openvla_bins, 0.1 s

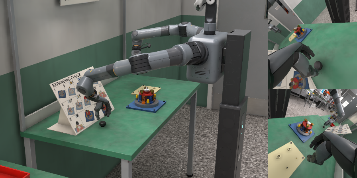R 28 -134 2518, 0 95 31, -12 30 -95, 28, tips 17 25 123, 26 69 125, 6 70 124, -13 40 66. L -173 147 1994, 0 95 31, -67 23 -70, 48, tips 17 -14 123, 26 -79 125, 6 -79 125, -13 -40 67. Base. Camera 813, 0 -95 -31

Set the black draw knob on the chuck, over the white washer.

128 128 128 128 128 128 75 128 128 128 128 128 128 128 128 128 128 128 128 128 134 131 128 128 128 128 128 128 128 128 128 128 128 128 128 128 128 128 128 128 128
